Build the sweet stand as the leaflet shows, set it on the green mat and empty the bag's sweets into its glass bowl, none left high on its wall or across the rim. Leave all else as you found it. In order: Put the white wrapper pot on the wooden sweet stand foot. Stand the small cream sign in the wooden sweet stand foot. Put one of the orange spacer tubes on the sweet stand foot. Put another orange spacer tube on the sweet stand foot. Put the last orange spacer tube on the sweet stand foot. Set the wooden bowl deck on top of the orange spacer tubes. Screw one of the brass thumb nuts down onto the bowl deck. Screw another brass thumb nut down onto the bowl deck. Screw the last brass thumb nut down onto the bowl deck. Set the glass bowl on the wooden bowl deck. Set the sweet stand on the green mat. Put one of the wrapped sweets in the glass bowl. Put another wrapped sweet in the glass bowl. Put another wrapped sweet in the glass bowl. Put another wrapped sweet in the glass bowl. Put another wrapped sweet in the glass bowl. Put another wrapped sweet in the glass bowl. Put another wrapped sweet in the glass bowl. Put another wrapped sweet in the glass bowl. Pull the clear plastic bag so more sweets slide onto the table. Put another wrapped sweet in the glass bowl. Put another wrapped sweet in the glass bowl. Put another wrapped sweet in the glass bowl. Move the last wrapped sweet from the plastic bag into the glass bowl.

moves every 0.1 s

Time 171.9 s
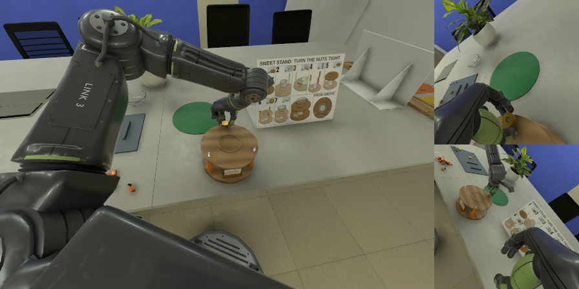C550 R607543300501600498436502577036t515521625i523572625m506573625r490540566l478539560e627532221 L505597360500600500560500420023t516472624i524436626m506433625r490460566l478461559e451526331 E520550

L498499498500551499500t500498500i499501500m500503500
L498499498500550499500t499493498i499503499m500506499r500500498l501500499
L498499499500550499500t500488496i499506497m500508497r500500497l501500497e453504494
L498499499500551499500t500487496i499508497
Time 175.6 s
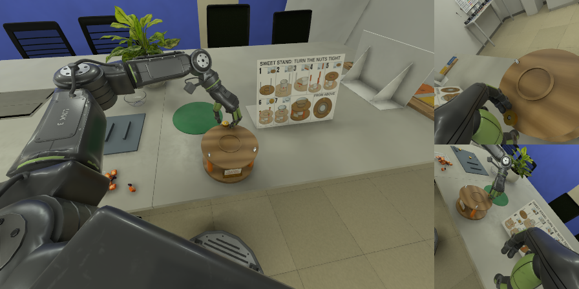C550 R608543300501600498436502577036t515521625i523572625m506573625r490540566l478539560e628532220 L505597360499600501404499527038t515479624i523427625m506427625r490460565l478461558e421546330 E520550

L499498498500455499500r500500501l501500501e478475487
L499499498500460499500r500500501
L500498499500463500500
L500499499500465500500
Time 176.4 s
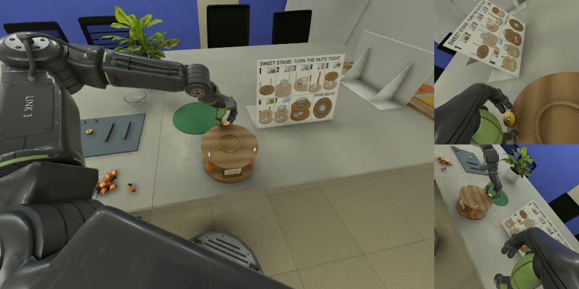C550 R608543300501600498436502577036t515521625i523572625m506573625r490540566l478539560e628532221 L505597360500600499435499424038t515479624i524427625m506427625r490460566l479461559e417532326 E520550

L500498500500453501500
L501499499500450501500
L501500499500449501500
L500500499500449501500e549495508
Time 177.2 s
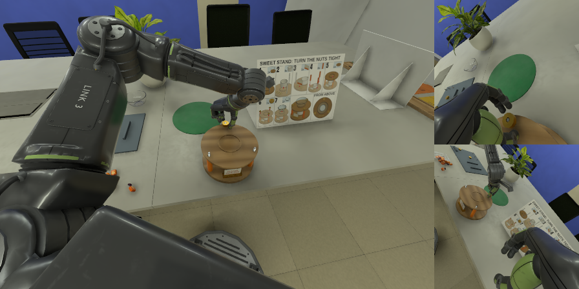C550 R608543300501600498436502577036t515521625i523572625m506573625r490540566l478539560e628532221 L506597360501600500570500429038t515479624i524427625m506427625r490460566l479461559e451529332 E520550

L499500498499466501500
L500499499500486501500
hold
L498499499
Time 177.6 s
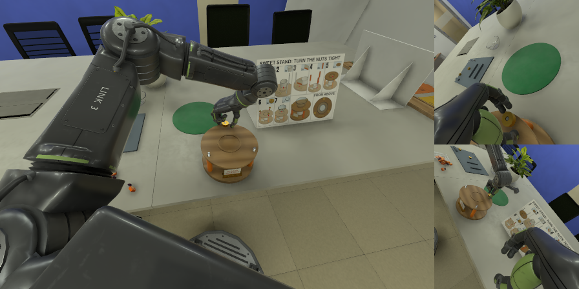C550 R607543300501600498436502577036t515521625i523572625m506573625r490540566l478539560e627532221 L506597360500600500588500453038t515479624i524427625m506427625r490460566l479461559e458529331 E520550

Lt500497500i500503500m500503500
Lt500496500i500504500m500504500
L499499500500501500500t500496500i500504500m500504500
L499499500500502500500t500496500i500504500m500504500
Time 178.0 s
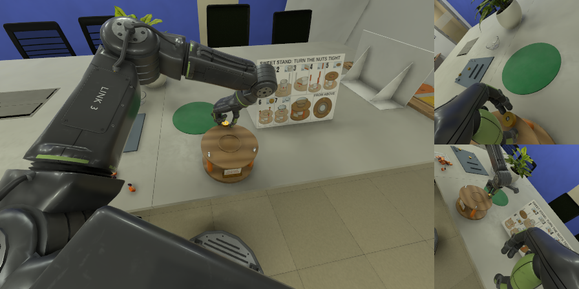C550 R607543300501600498436502577036t515521625i523572625m506573625r490540566l478539560e628532221 L506597360500600500588500453031t515476624i524430625m506430625r490460566l479461559e458529331 E520550

L499499499500502500500i500504500m500504500
L499499499500502499500t500497500i500504500m500504500
L499499500500504499500t500497500i500505500m500504500
L498499500500518499500t500497500i500505500m500499500e490491498
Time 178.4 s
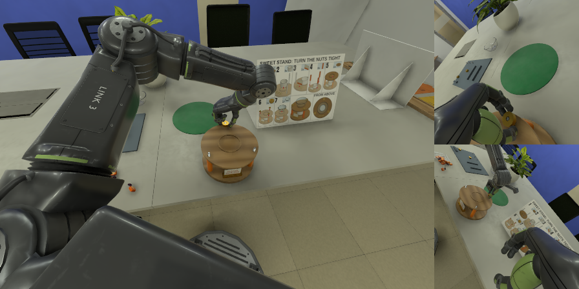C550 R607543300501600498436502577036t515521625i523572625m506573625r490540566l478539560e628532221 L506597360500600500587500450024t515473624i524434625m506434625r490460566l479461559e457528331 E520550

L498499499500537499500t500497500i501500500
L498499498500548500500t500499500i500501500m500501500
L498499498500550500500t500493498i499503499m500505499r500500499l500500499
L498499498500550499500t500488497i499507498m500507498r500500497l500500497e455499496
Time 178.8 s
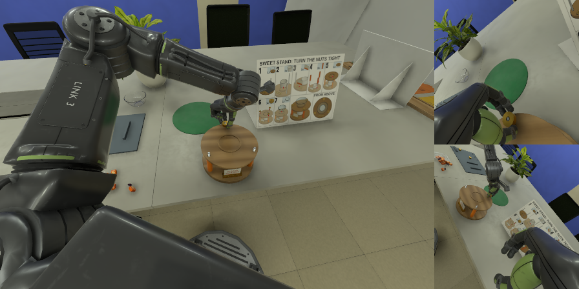C550 R607543300501600498436502577036t515521625i523572625m506573625r490540566l478539560e627532221 L505597360499600499548500412023t516472624i524435626m506434625r490460566l479461559e444525330 E520550

L498499499500551498500t500487496i499508497m500507497
L498498499500551499500t500487497i499509498m500507498r500500497e451508493
L498498499500551499500r500500497l501500498
L498498499500548499500l501499498e462510491
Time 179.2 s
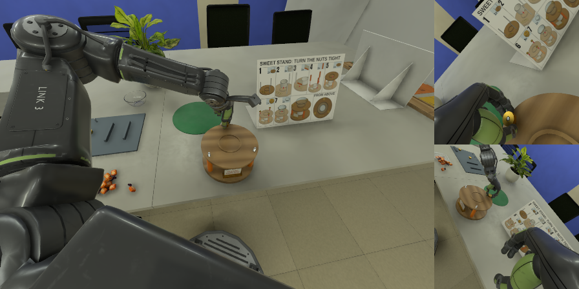C550 R608543300501600498436502577036t515521625i523572625m506573625r490540566l478539560e628532220 L506597359499600499466499406019t516470624i524436626m506435625r490460562l479461556e424528327 E520550

L498498499500543498500r500500497l501499498
L498498499500540498500i498509497r500500497l500500498
L498499499500538499500
L499499500500536499500r500499497l500500498
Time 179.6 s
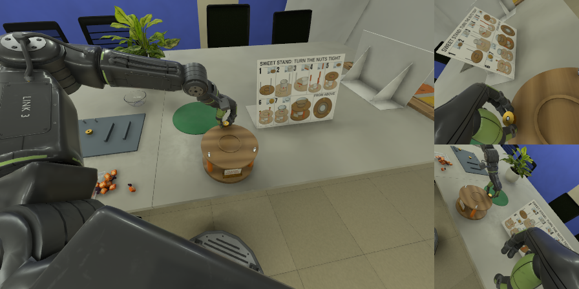C550 R608543300501600498436502577036t515521625i523572625m506573625r490540566l478539560e628532220 L505597359499600500418499443019t516470624i524436626m506435625r491460559l479460554e415533325 E520550

L499498500499535499500
L499498500499536499500
L499499500500537499500t500488496r499499499l500499499
L499499500500542499500
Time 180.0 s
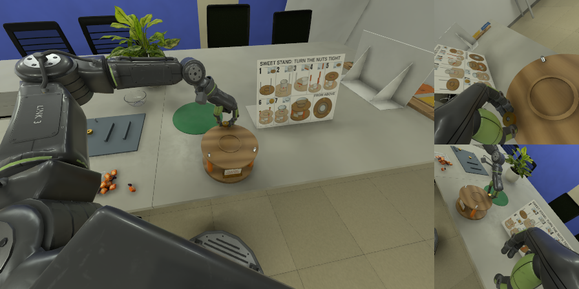C550 R608543300501600498436502577036t515521625i523572625m506573625r490540566l478539560e628532220 L505597359499600500400499492019t516470624i524436626m506435625r490459557l479460552e415542327 E520550

L499499500500547499500
L500499500500550499500r500498499l500499499e537514515
L500499501500551499500
L500499501500552499500
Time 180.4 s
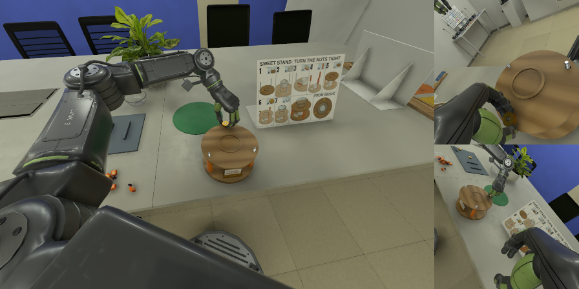C550 R608543300501600498436502577036t515521625i523572625m506573625r490540566l478539560e628532220 L505597360500600500420500560019t516471624i524436625m506436625r490457556l478458551e429549333 E520550

L501499501500551499500e556504509
L501499501501551500500
L501499501501550500500
L500499500501536500500e539497499
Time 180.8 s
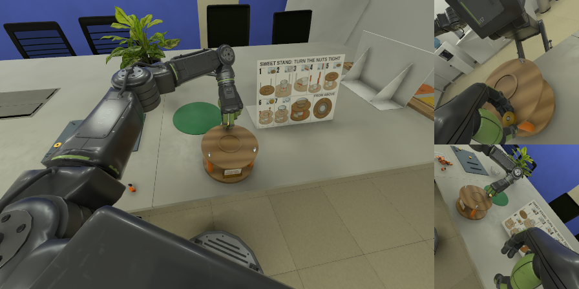C550 R608544300501600498436502577036t515521625i523572625m506573625r490540566l478539560e628532220 L505598360501600499482501598019t516470624i524436626m506436625r490457556l478458551e452551336 E520550

L500499500501516501500
hold
hold
Lt499489497i499507498m500505498
